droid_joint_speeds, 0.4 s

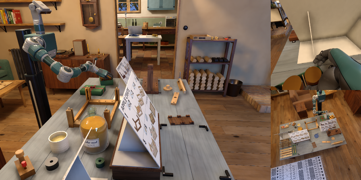R joints 54 16 -86 97 1 -68 131, 562 149 77, 32 59 -75, 91 -42 6, 61, tips 15 8 124, 24 84 125, 6 85 125, -10 41 62, -22 39 57. Torso joints 688. Base. Camera 980 -1475 656, -9 91 -40, 100 9 -1

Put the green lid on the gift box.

[0.12, 0.09, 0.04, 0.19, 0.16, -0.07, -0.08, 0.38, 0.000, 0.000, 0.000, 0.000, 0.000, 0.000, 0.000, 0.000, 0.000, 0.000, -0.001, 0.004, -0.001, 0.000, 0.003, 0.000, 0.000, 0.000, 0.000]
